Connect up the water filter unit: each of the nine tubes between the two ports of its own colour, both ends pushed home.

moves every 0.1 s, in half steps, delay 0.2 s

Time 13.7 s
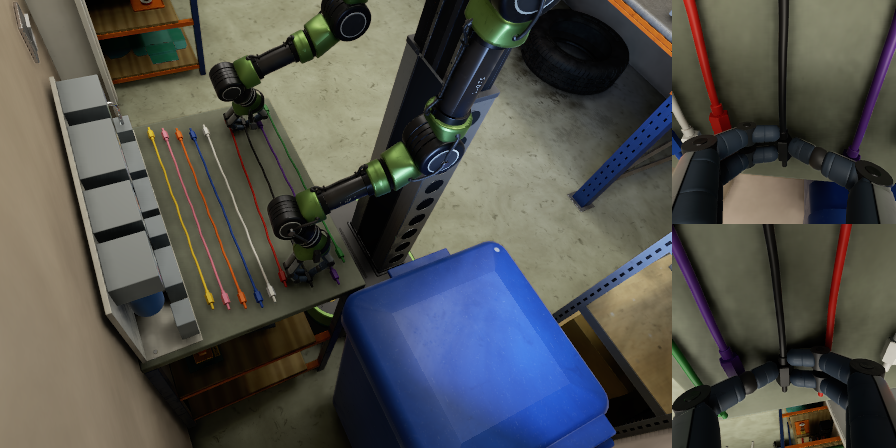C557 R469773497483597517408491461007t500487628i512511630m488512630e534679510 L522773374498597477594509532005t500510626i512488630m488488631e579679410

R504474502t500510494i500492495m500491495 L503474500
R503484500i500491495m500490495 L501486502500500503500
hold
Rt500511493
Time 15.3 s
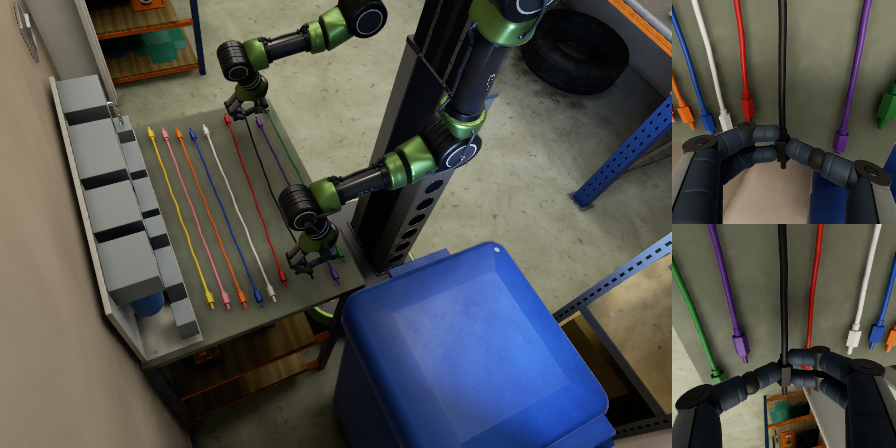C557 R469760496477597500415479451005t500490626i512511631m488512631e547677514 L522760375484597483593521530005t500510626i512488630m488488631e591678416

R512428480489456519500t500515490i500484490m500484490 L493428521493538521500
R513430477492454519500t500514491i500485491m500485491 L491432525489542519500
R509436473492454519500 L486436524491544517500
R502442468492454516500 L477442523492546516500
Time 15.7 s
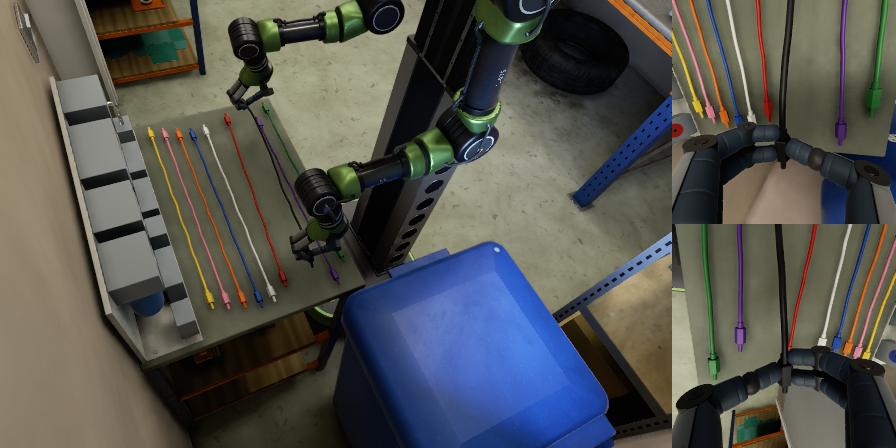C557 R471748493471594484430467436004t500490626i512512631m488512631e557674518 L521748378469594487593533515005t500510626i512488631m488488631e600676419

R493452459491454512500 L466450519496548514500
R482460451492452509500 L454460516499548511500
R473468443491452505500 L443470515503548510500
R465474436490452503500 L436474512505548509500
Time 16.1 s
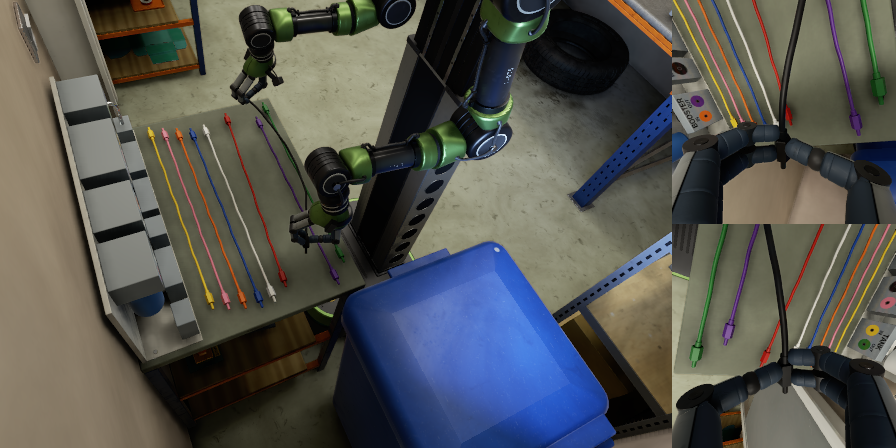C557 R471739487468591472452459422004t500490626i512512631m488512631e560673521 L517738382459591492591541490005t500510626i512488631m488488631e603675419

R464478432490452500500 L433480512506550508500
R462482426490450500500 L429482513506550508500
R460488420490450500500 L421488516506548508500
R458496411489450499500 L414496520508548507500
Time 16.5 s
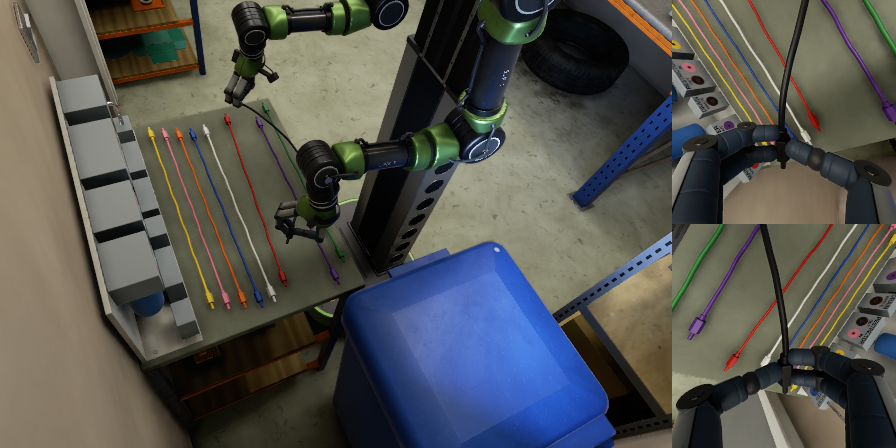C557 R466734477476588460474454415004t500490626i512512631m488512631e552676519 L506734384454589507583545467005t500510626i512488631m488488631e597677417

R454506399490452497500 L405506521508548507500
R451516389489454496500 L395516524511548507500
R449526380489456496500 L389524527511546507500
R449532374488458494500t500516489i500483489m500483489 L385532529512542506500
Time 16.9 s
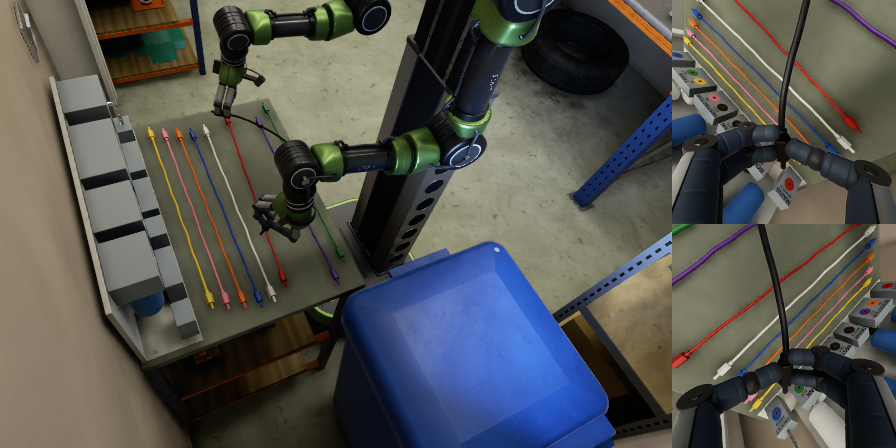C557 R459734462489586450498450413004t500490626i512512631m488512631e539678514 L492734387455586522570550448005t500510626i512488631m488488631e585679412

R449536374489460493500t500518487i500482488m500481488 L385536529511540504500
R451540373489462493500t500519485i500480486m500479486 L387540531511538504500
R453548379490464497500 L392548531509536505500
R458558385490466500500 L398558532506534508500
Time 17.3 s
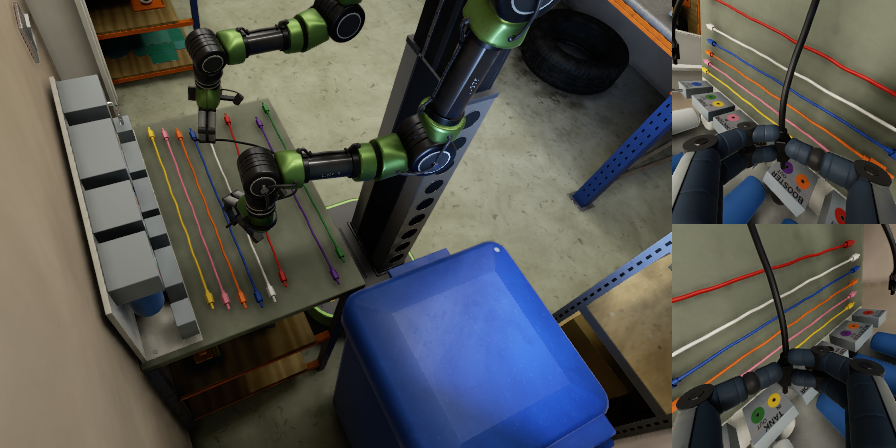C557 R451740442505583445516445418004t500490626i512511631m488512631e522678503 L474740392460583538554555437005t500510626i512488631m488488631e567678406

R465570400491470505500 L411570529503532510500
R474582416491474507500 L424582527498528514500
R481586436491480512500 L442586523496522514500
R490580455493486513500 L459580519494516515500
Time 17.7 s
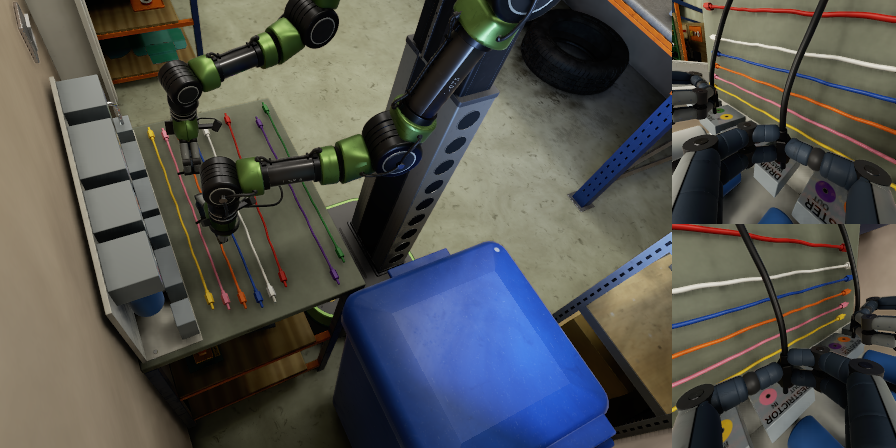C557 R445749423516580443530441425004t500490626i512511631m488512631e508674492 L457749397465580549539560430005t500510626i512488631m488488631e550674403

R495560474 L477560513494510512500
R500534487 L491534507
R502514496498500504500
Rt500517488i500483489m500481488 L501502502498500501500
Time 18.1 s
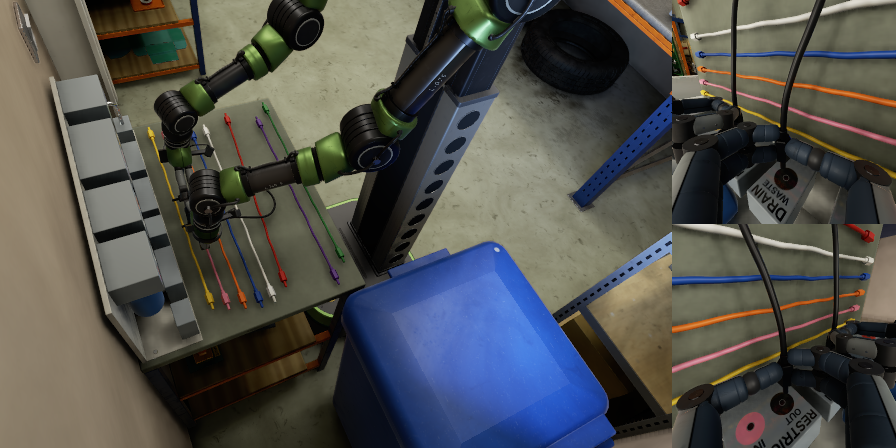C557 R442762416516579441539440430004t500490626i512511631m488512631e502671486 L450762400464579550528560425005t500510626i512488631m488488631e542671402

Rt500514491i500485491m500484490
Rm500485491
hold
hold
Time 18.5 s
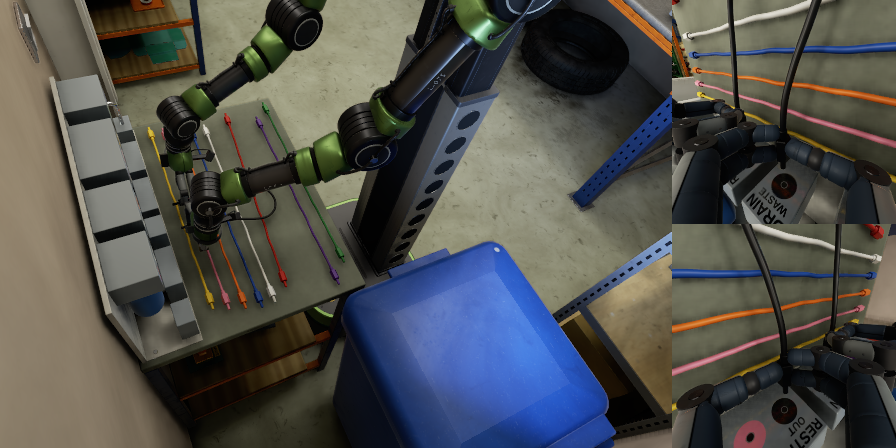C557 R442763415515579440540440431004t500490626i512511631m488512631e502672486 L450763400463579550527560425005t500510626i512488631m488488631e542671402

R501496502 L500498500
Re500508500 Le500508500
Re504522502 Le506522501
Re508536507 Le512538503
Re512546509 Le515548503
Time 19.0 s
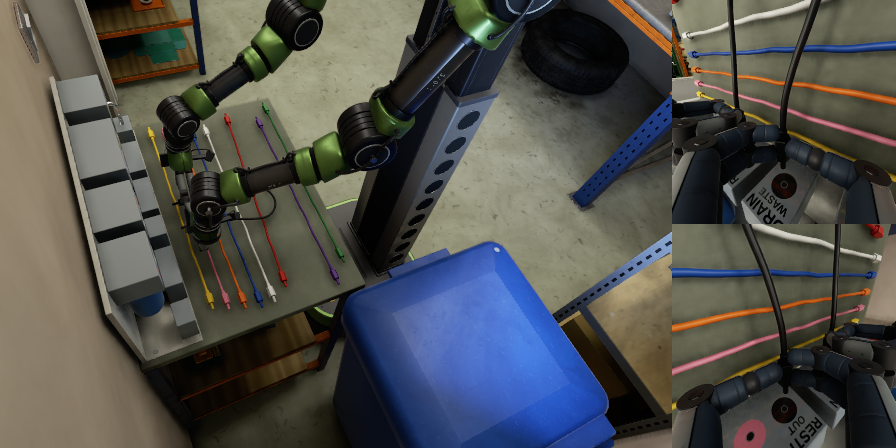C557 R442762415515579440540440431004t500490626i512511631m488512631e503673486 L450763400463579549527560425005t500510626i512488631m488488631e542672402

Re512552509 Le515552503
Re509552508 Le515554503
R502498499e508548507 Le512550503
Re505540503 Le508542501
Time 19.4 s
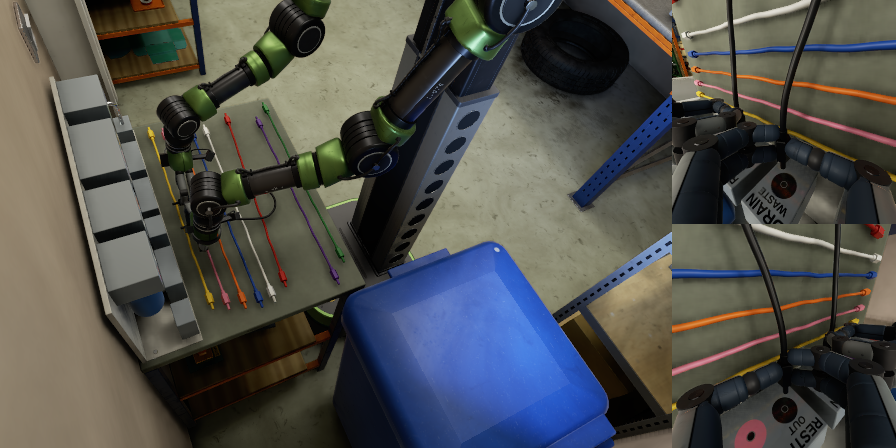C557 R442763416515579440540440431004t500490626i512511631m488512631e505681488 L450763400463579549527560425005t500510626i512488631m488488631e546680403

R502500499 L503498500
hold
L503500500
R501498502
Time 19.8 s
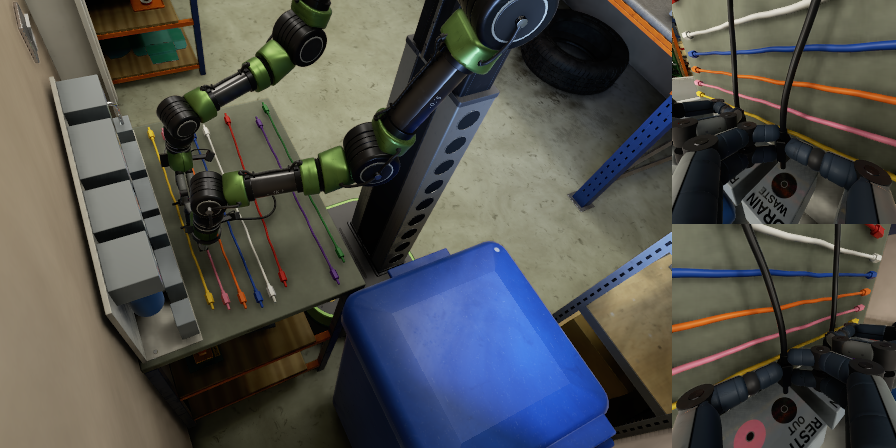C557 R442763415515579440540440431004t500490626i512511631m488512631e506686489 L450762400463579549527560425005t500510626i512488631m488488631e547685403

hold
R501498502
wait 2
R493500498 L495498497498498501500
R482500494500500503500 L483498491498496504500
R469500489 L470500485497496505500
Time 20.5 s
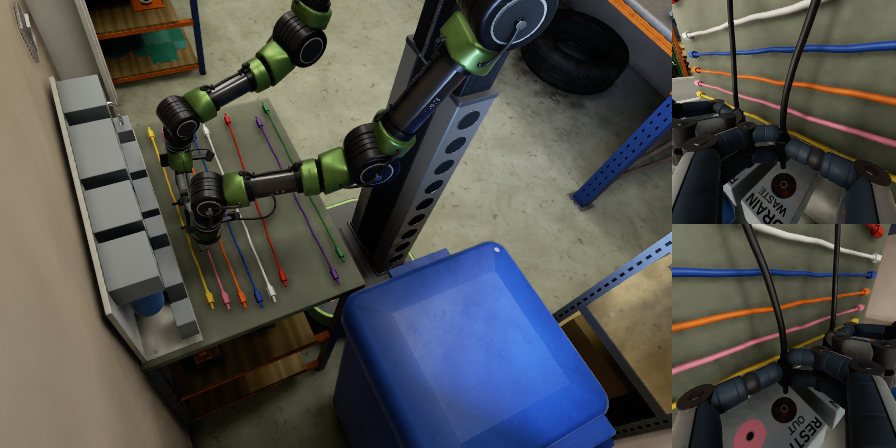C557 R442763415515579440540440431004t500490626i512511631m488512631e506686489 L450763400463579549527560425005t500510626i512488631m488488631e547685403

R463500488498502504500 L464500483498494507500
R464502487498502504500 L465500484498496507500
R474502487 L473502491
R481502489 L479502493
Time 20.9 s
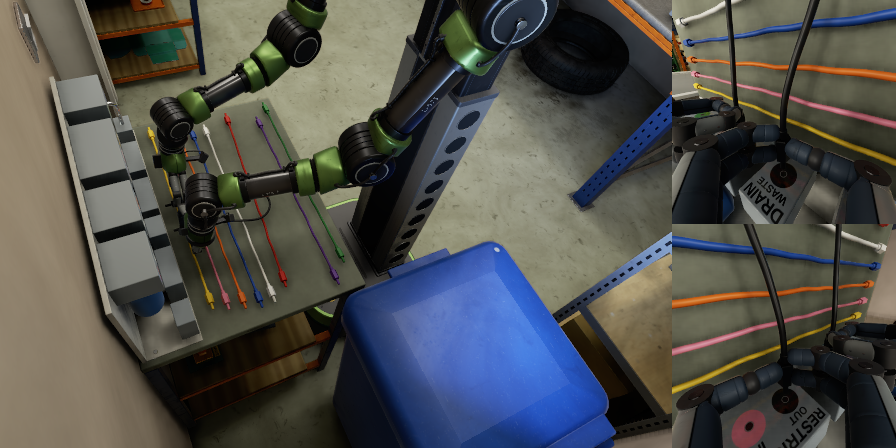C557 R437763413514579440541440431004t500490626i512511631m488512631e502684486 L444763397460578547527560425005t500510626i512488631m488488631e543683402

R485500491 L483500495
R489500493 L489500496
hold
Rm500484490
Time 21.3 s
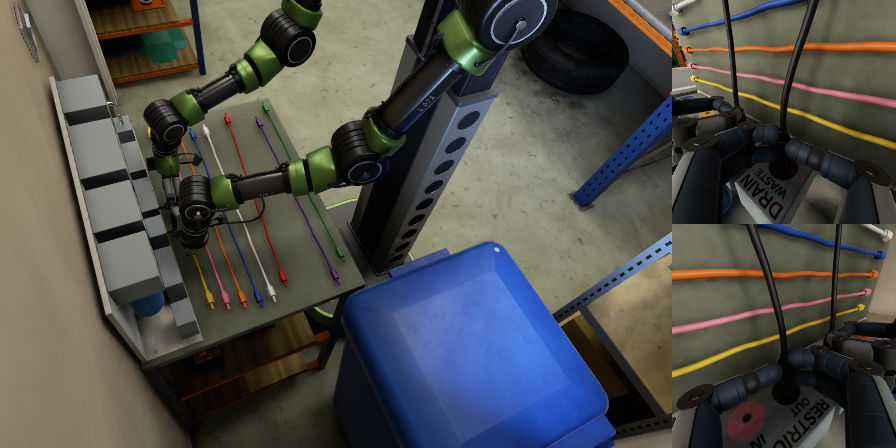C557 R434764412513579440541440431004t500490626i512511631m488513631e499682484 L442764396459578547527560424005t500510626i512488631m488488631e540682401

Rt500516489i500484489m500482489
Rt500518487i500482487m500481487
Rt500519485i500480486m500479486
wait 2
R494496499 L495496497
R489496496 L491496495
R485496494 L487494493
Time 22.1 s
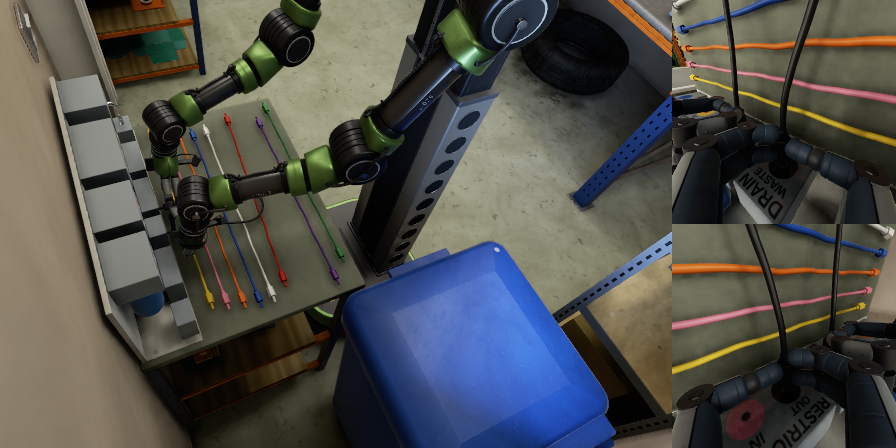C557 R434764411513579440541440431004t500490626i512511631m488513631e498682484 L441764396459578547527560424005t500510626i512488631m488488631e539682401

R481494492 L484494490
R481494492 L481494489
R481492492 L483494488
R478492492 L480492488498498501500
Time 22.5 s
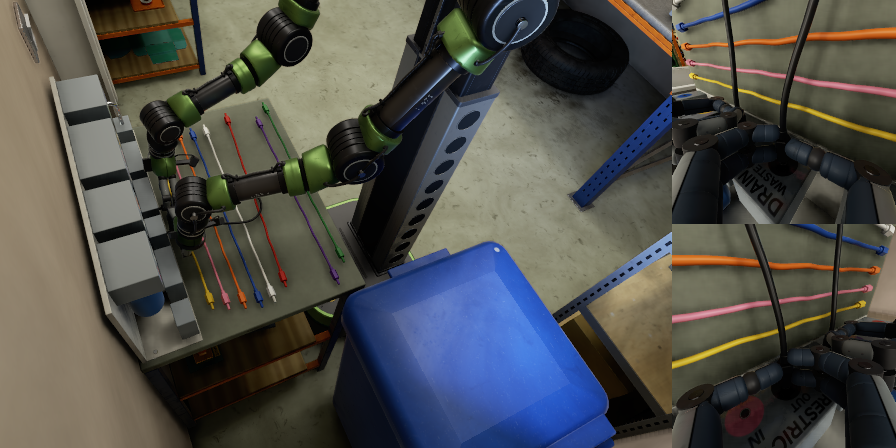C557 R432764411513579440541440431004t500490625i512511631m488513631e496681482 L440764395459578547527560424005t500510626i512488631m488488631e537680400

R474492490 L477492487
L477492487
L481492489
hold
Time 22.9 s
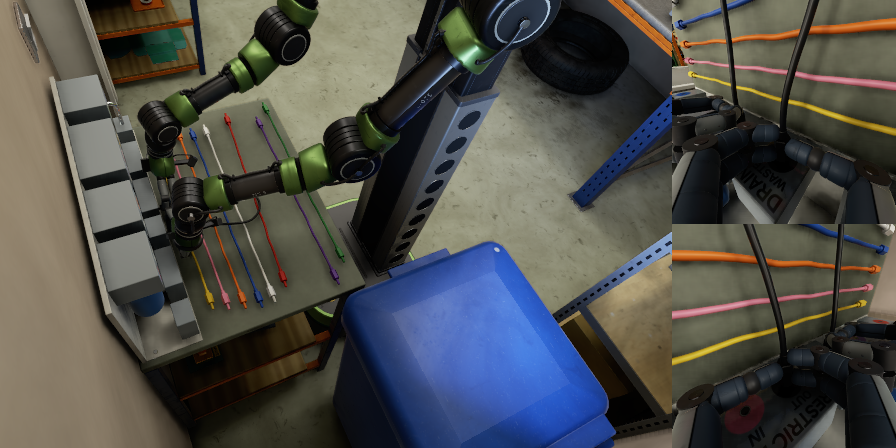C557 R431763410513579440541440431004t500490625i512511631m488513632e494679481 L438764394459578547527559424005t500510626i512488631m488488631e534679400

hold
hold
R489494496 L489494493
R493496498 L495494497
R500496500 L500496500
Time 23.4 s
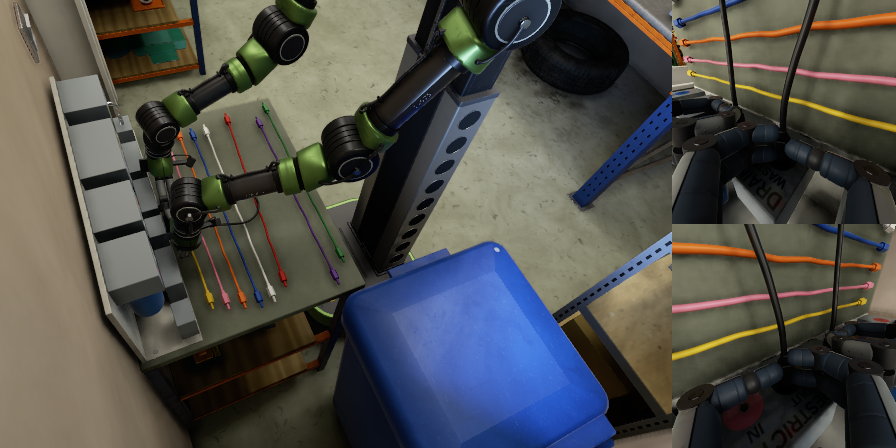C557 R431763410513579440541440431004t500490625i512511631m488513632e494679481 L438764394460579547527559424005t500509626i512488631m488487631e534679400

R504498502 L504496502
R504498502
R504498502 L504496502
hold
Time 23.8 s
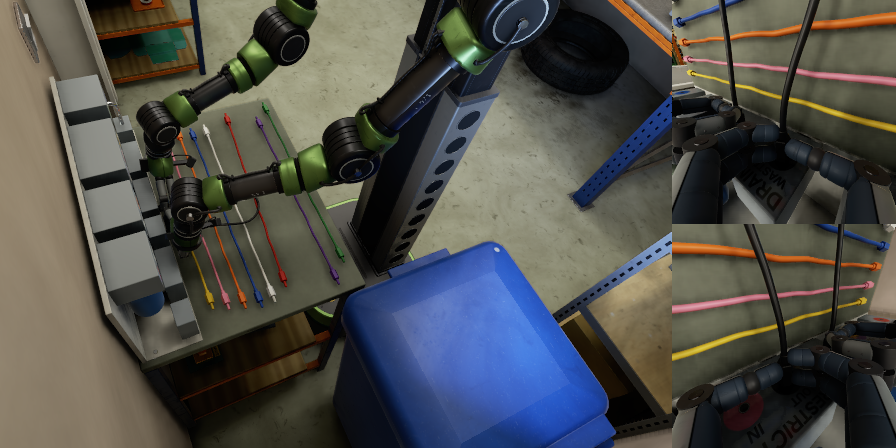C557 R431764410513579440541440431004t500490625i512511631m488513632e496680482 L438764394459578547527559424005t500509626i512488631m488487631e536680400

hold
Rt500518486i500481487m500480486
Rt500516490i500484490m500482489
Rt500514492i500486491m500484490
hold
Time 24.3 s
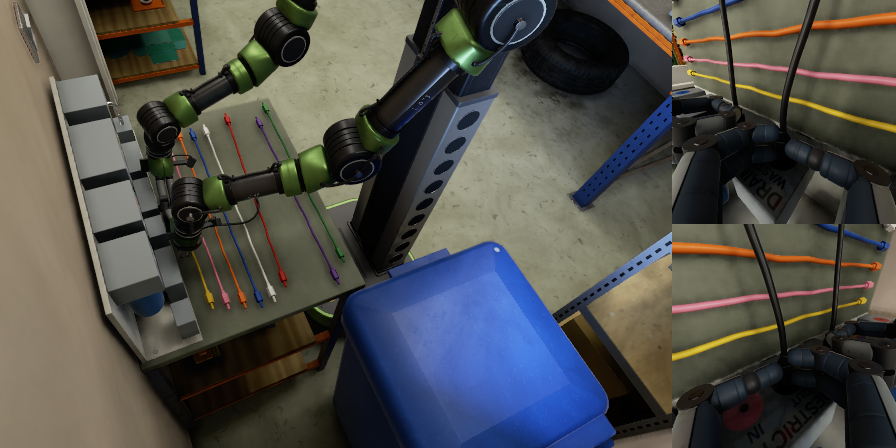C557 R431763410513579440541440431004t500490626i512511631m488513632e496681482 L438764394459578547527559424005t500510626i512488631m488488631e537680400

Rt500514491
hold
Rt500515490i500484490m500483489 L503498500
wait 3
Rt500514491i500485491m500484490 Lt500482486i500519488m500520487
Rt500507496i500492494m500490493 Lt500489493i500512492m500513491
Rt500497501i500501498m500499497 Lt500501501i500501498m500502497
Rt500492504i500505500m500504499 Lt500508504i500496500m500496499
Rt500492504i500505500m500504499 Lt500509504i500495500m500496499
Rt500492504i500505500m500504500 Lt500508504i500495500m500496500
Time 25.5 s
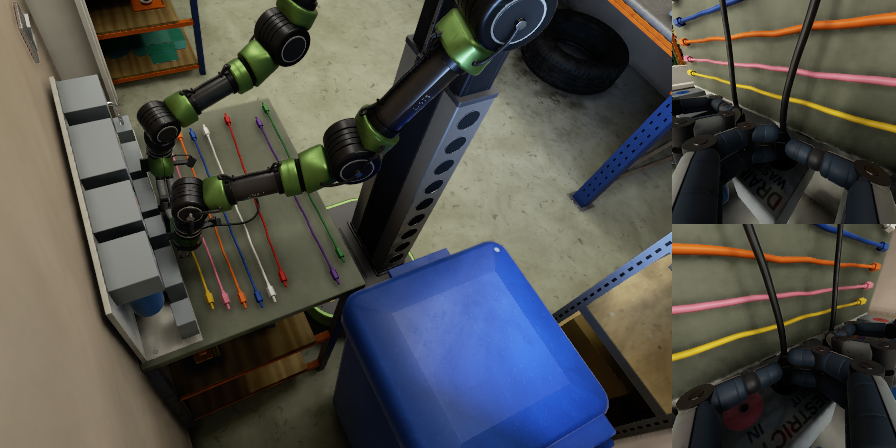C557 R431763410513579440541440431007t500489626i512512631m488513631e496681482 L438763394459578546527559424007t500511626i512487631m488487631e537680400

Rt500497502i500502500m500502500 Li500498500m500498500
Rt500499500 L501498502t500501500
Rt500501499 Lt500499499
Rm500499500
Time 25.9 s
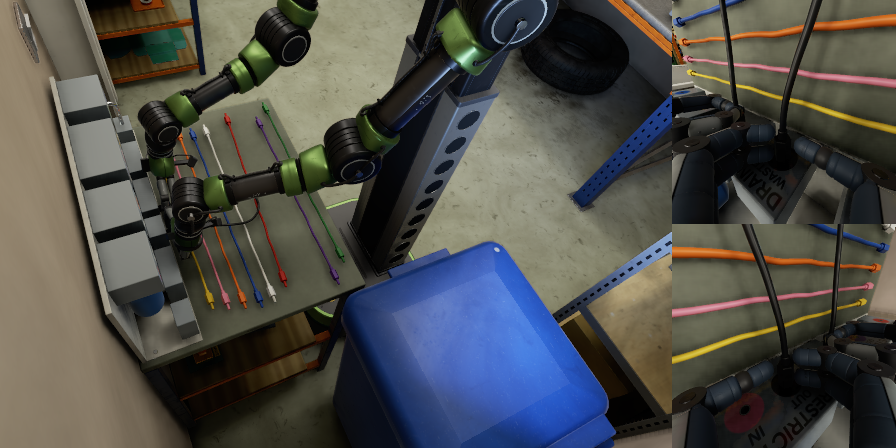C557 R431764411513579440541440431018t500481630i512517631m488517631e496681482 L439764394459578546527559424019t500519630i512483631m488483630e537680400

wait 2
R504494505 L507494499
R505482516 L516482495
R514470534500502500500 L537470492500498500500
R532462556503510500500 L565460489499492498500
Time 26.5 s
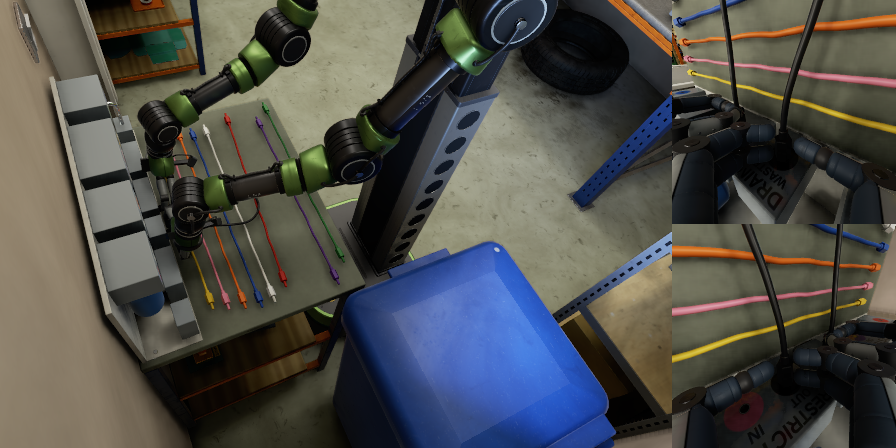C557 R431763411513579440541440431017t500482629i512517631m488516631e497681483 L439763394459578546527559424018t500518629i512483631m488483630e538681400

R549460576504518499500 L591460489499482496500
R559464591509530498500 L609464486498470494500
R561470597510540497500 L614470484498460491500
R559476601512548496500 L618476481497454490500
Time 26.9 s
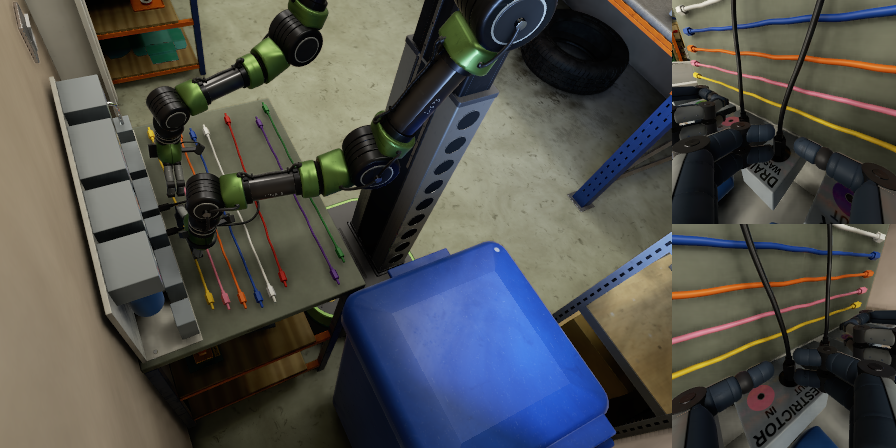C557 R437757421508580440535442427017t500482629i512517631m488516631e508687492 L451757392456579542534558426018t500518629i512483631m488483630e552687403

R559480601512550496500 L616478480496450488500
R558480602512550496500 L616480480496450488500
R558480602513550497500 L616480480496450488500
R558478602513550497500 L616480480496450488500
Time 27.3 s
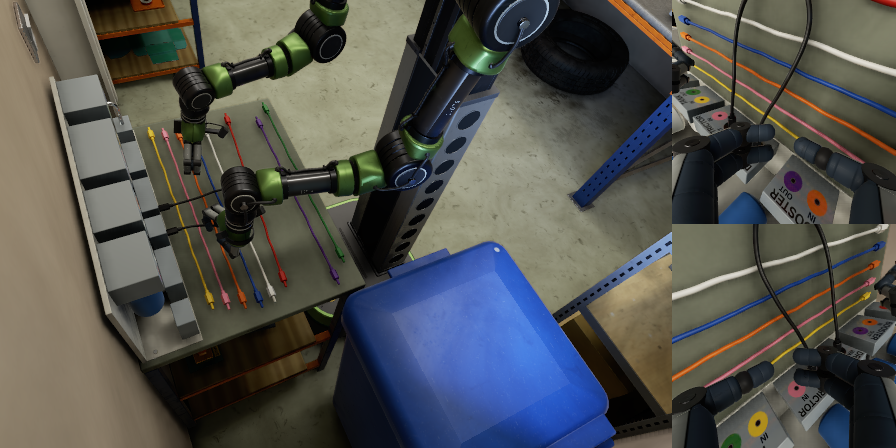C557 R446754438494584445513446417017t500482629i512517631m488516631e522690503 L469753389452583528556554437018t500518629i512483631m488483630e569690407

R559478601513550497500 L616480480496450488500
R558480599512550496500 L615480481496450488500
R557482598512550496500 L612482481496450488500
R554486595512550496500 L609486480496450488500
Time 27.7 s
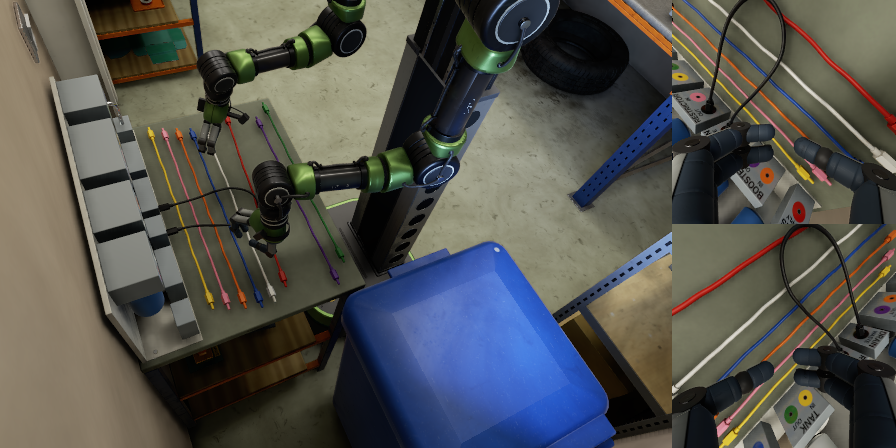C557 R454750454481587455488452413017t500482629i512517631m488516631e535691512 L488750385451586513574549454018t500518629i512483631m488483630e584691411

R553490590513550497500 L605490481496450488500
R551496587513550497500 L602496484496450488500
R547502583513550497500 L594502484496448488500
R546508578513550497500 L590508485496448488500
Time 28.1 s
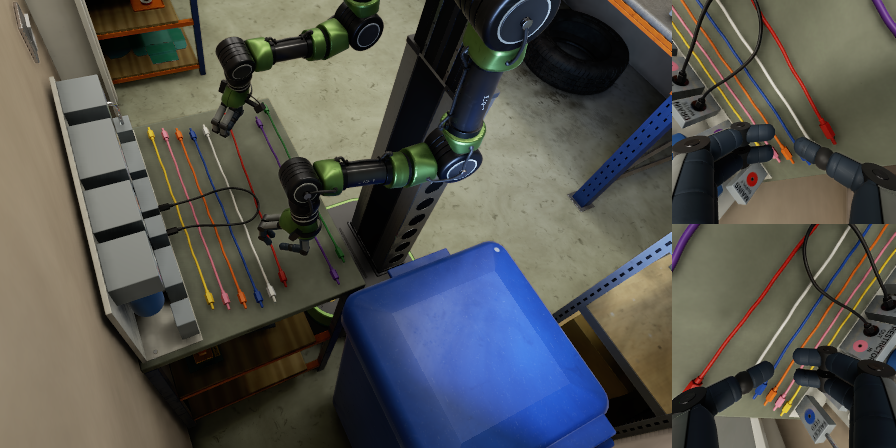C557 R462749469472590467463459417017t500482629i512517631m488516631e545689518 L505749382455589498587543476018t500518629i512483631m488483630e596689416

R543514573513550497500 L584512487496450488500
R540516570513550497500 L581516487496450488500
R540518570512550496500 L580518485496450488500
R539520569512550496500 L577520485496450488500
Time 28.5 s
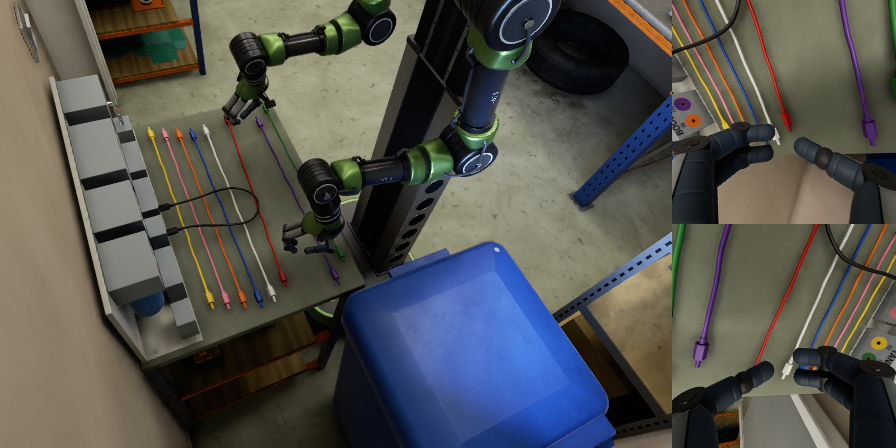C557 R469750482466592482441465427017t500482629i512517631m488516631e552688521 L519750379464592484593537501018t500518629i512483631m488483630e603688419

R539520569512550496500 L579520487496450488500
R539520566513550497500 L577520488496450488500
R535518561513546497500 L571518487496454488500
R531516552510538497500 L558516490497462490500
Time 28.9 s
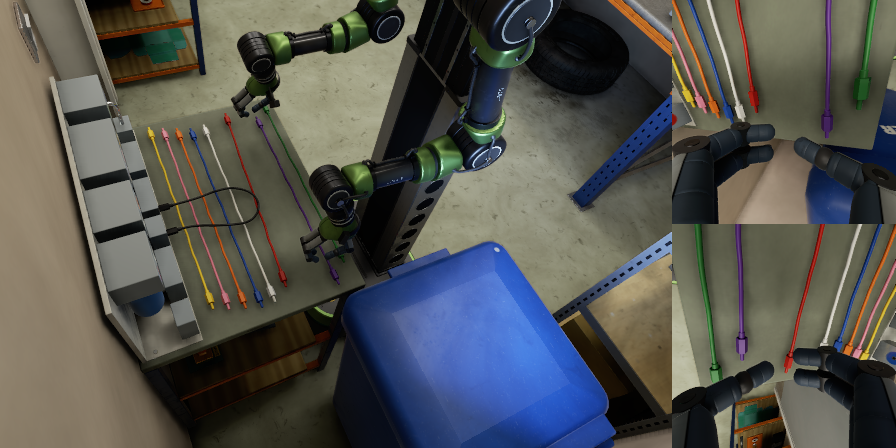C557 R475754493465594498422470444017t500482629i512517631m488516631e557686522 L531754377476593474591531526018t500518629i512483631m488483630e607686422

R522512538508528497500 L545512493497472492500
R513506523504518499500 L528508496499482496500
hold
hold
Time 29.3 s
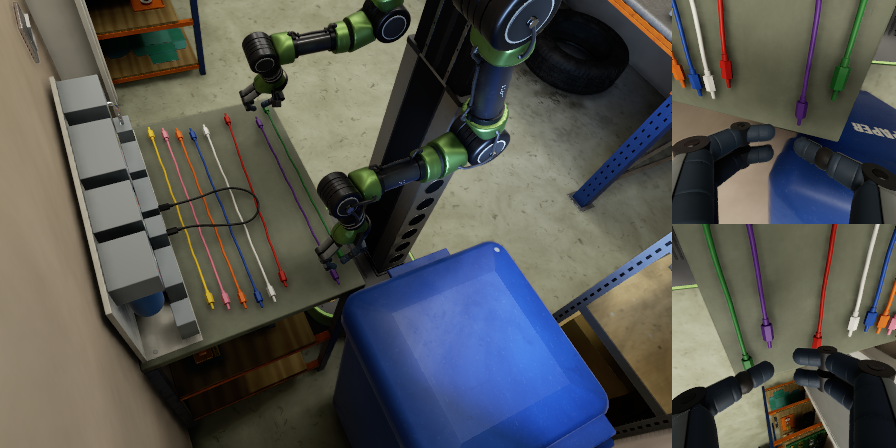C557 R479756500467594509413474458017t500482629i512517631m488516631e560685522 L540756375485594469587528541018t500518629i512483631m488483630e608685425

hold
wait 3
L497500500
R497500500
hold
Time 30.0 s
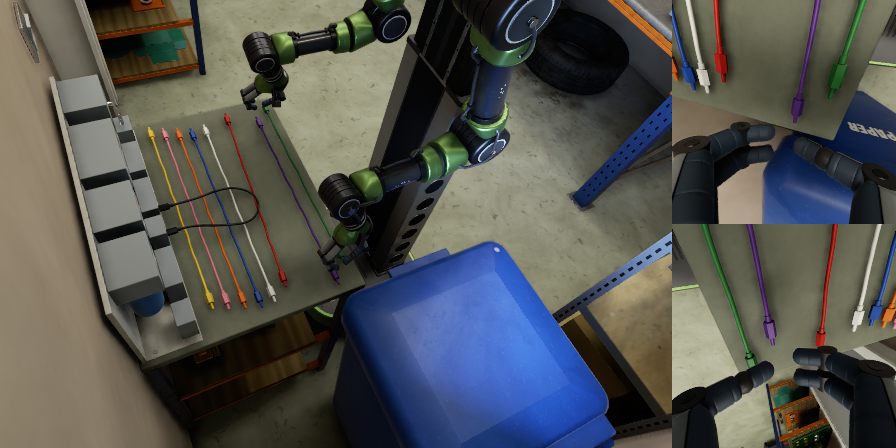C557 R479756501467594510412474459017t500482629i512517631m488516631e560685522 L540756375486594469586527543018t500518629i512483631m488483630e608685425

hold
hold
hold
R505514496500496497500t500498500i500502500m500503500 L500514503500504497500t500502500i500498500m500498500
R507532492502492493500 L498530507502508493500
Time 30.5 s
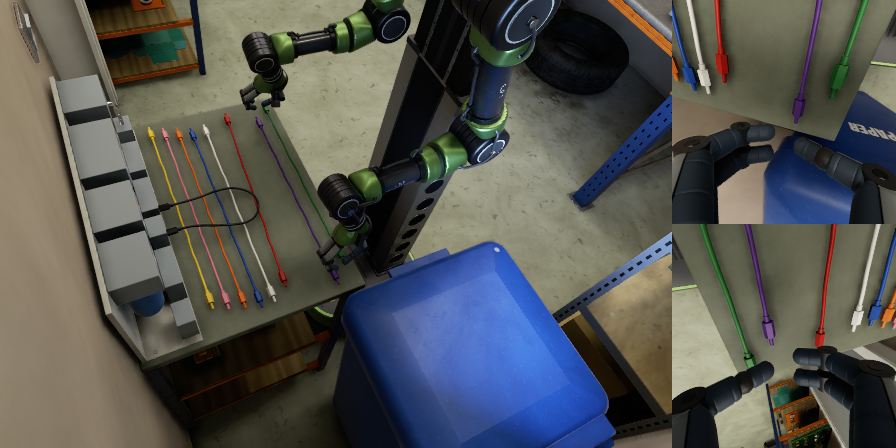C557 R479756501467594510412474459017t500482629i512517631m488516631e560685522 L540756375486594469586527543018t500518629i512483631m488483630e608685425

R509554488506488488500 L496554511504512486500
R510568484509486483500 L496568514508514481500
R509572485510486480500 L494570512508514478500
R507566487508490481500 L495564509510512480500
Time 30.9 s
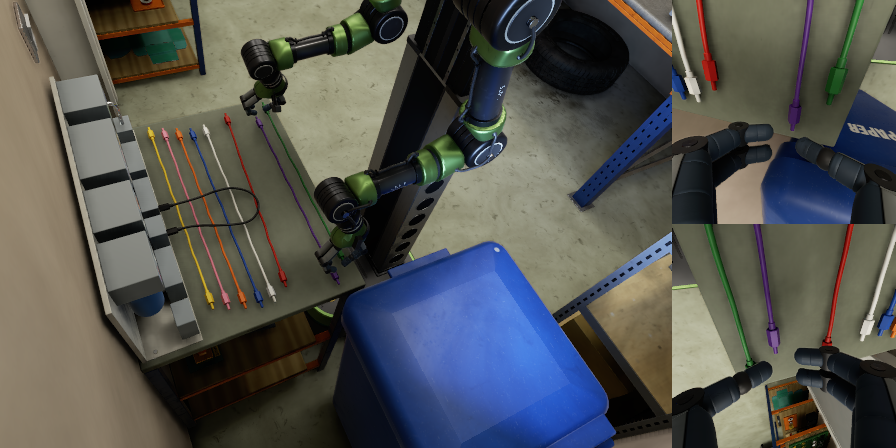C557 R480763499472595510414479454021t500480629i512519631m488519631e556686521 L539763376490595471590521539022t500520629i512481631m488481630e605687422

R504552492506494485500 L495550507508506484500
R503538498506496488500 L498536504506502488500
L501522502504500492500
hold
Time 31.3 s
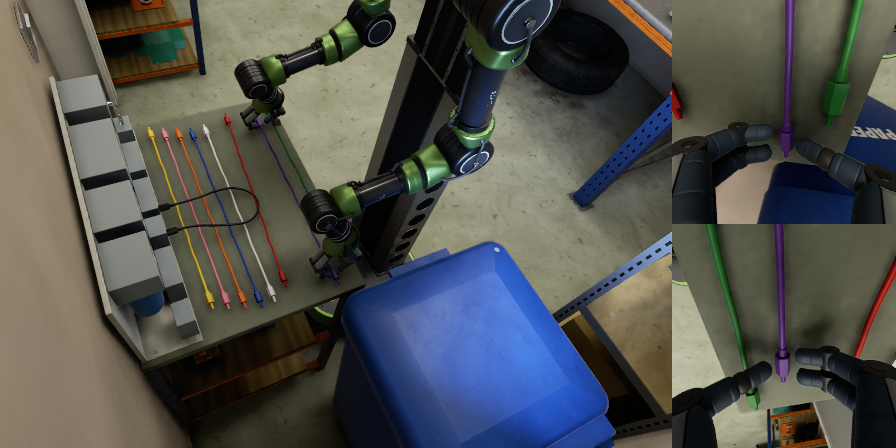C557 R481772497480597513414489450021t500480629i512519631m488519631e549688519 L539772378498597476593511535022t500520629i512481631m488481630e598689418

hold
hold
hold
R500502500t500504501i500495500m500495500 L501502502t500496501i500505500m500505500
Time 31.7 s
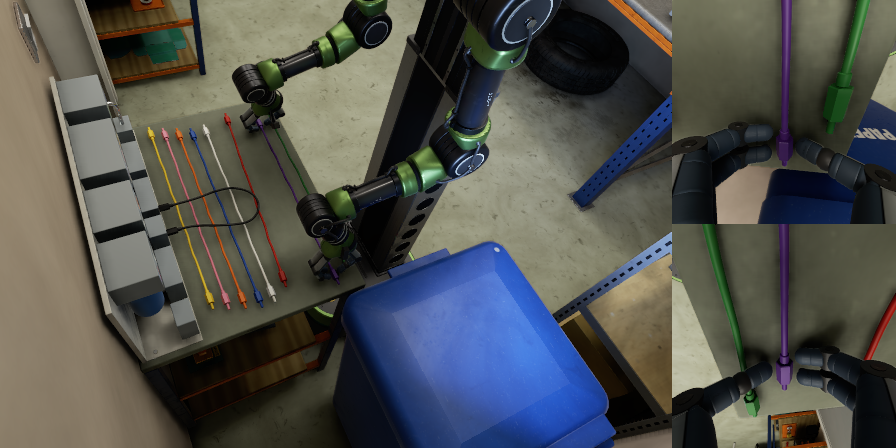C557 R481773498482597514415491449021t500480629i512519631m488519631e548689518 L539773378500597477593508535021t500519629i512481631m488481630e597689418

R500504500
Rt500504500i500495500m500495500 L501504502t500496501i500505500m500505500
Rt500505500i500495500m500495500 Lt500495500i500505500m500505500
Ri500495500m500495500 Lt500495500i500505500m500505500
Rt500502501i500499500m500495500 Lt500500501i500501500m500501500
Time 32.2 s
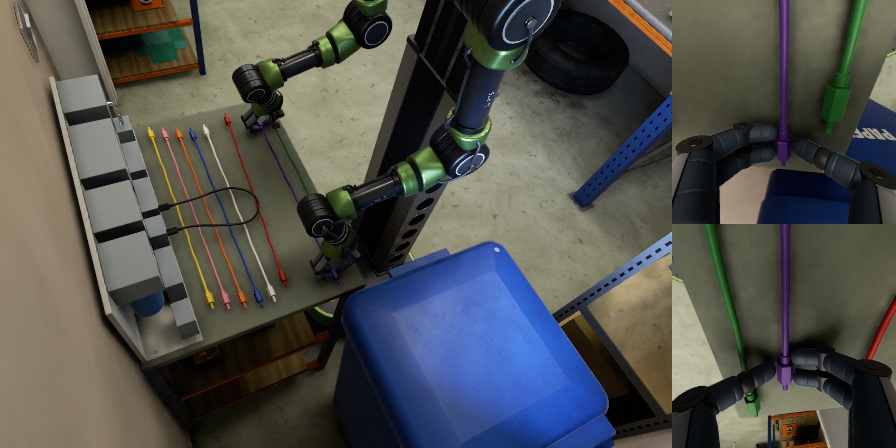C557 R481773498482597514414491449012t500484629i512514631m488514631e548689518 L539773378500597477593508535012t500515629i512486631m488486631e597689418

Rt500502498i500497498m500497498 Lt500492495i500507496m500507496
R500502500m500498498 L500502500t500482487i500515491m500515491
R500494500498500504500 L500492500498502504500t500476479i500520486m500521486
R501480502497500505500t500503499i500497499m500497498 L501480502498502507500t500477482i500520488m500520487
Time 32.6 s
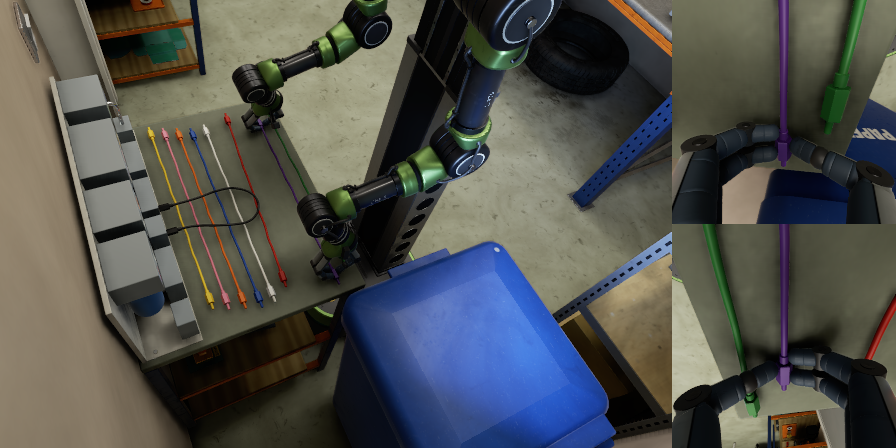C557 R481774498482597514415491449009t500486629i512512631m488512631e548689518 L539774378500597477593508535008t500513628i512488630m488488631e597689418

R503470500496500508500 L501470502496502508500t500481485i500519488m500519487
R503466500495500509500t500505498 L502466503496502508500t500485490i500516491m500517490
R503476500i500496498m500496498 L501474502496500508500t500487492i500515492m500515491
R503486500
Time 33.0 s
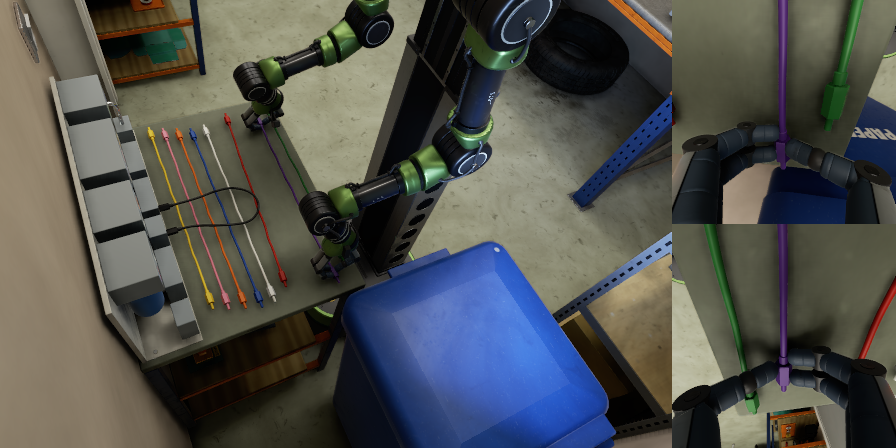C557 R481771498479597513415488449008t500486629i512512630m488512630e551688520 L539771378497597475593512534005t500510625i512488630m488488631e600688419

Rt500506497 L501494502500500503500
Ri500495498m500495498 L500498500
Rt500507496i500494497m500494497
hold
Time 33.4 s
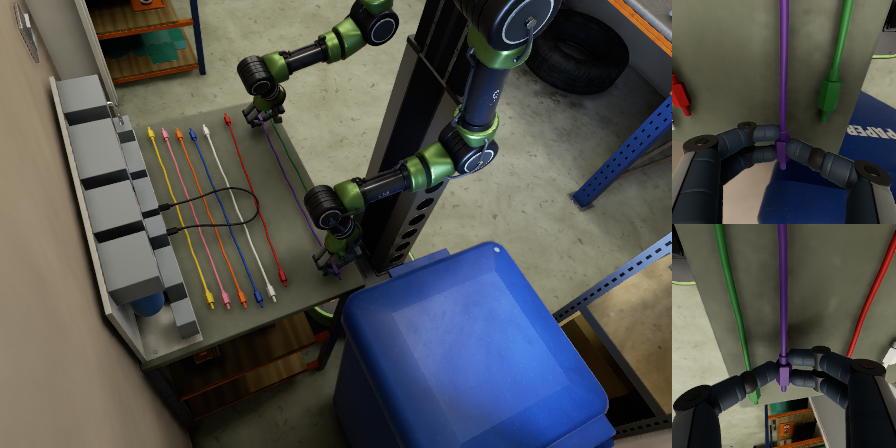C557 R481768497477597511415485449008t500487628i512512631m488512630e553688521 L539768378494596474593515534005t500510626i512488631m488488631e602688420

R501490502496498501500t500507496m500493497 L500492500502502503500
R500476500490496503500t500508496i500493496m500493496 L501476502505504509500
R502452499480492503500 L500452503509506518500
R502426496471486505500 L497426505515512526500
